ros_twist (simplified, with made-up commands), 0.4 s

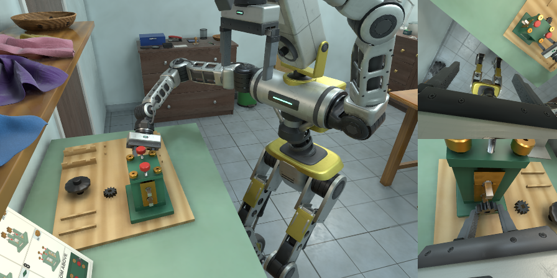R 499 -251 893, 45 59 -67, 89 -33 31, 41. L 392 94 1305, 0 0 -100, 0 -100 0, 110. Base. Camera 830 507 1486, -54 -66 -51, -77 64 0

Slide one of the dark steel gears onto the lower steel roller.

right_twist: {linear: {x: 0.006, y: 0.016, z: 0.001}, angular: {x: -0.02, y: -0.01, z: -0.02}}
right_gripper: {position: 0.031}
left_twist: {linear: {x: 0.000, y: 0.000, z: 0.000}, angular: {x: 0.00, y: 0.00, z: 0.00}}
left_gripper: {position: 0.110}
cmd_vel: {linear: {x: 0.000, y: 0.000}, angular: {z: 0.000}}
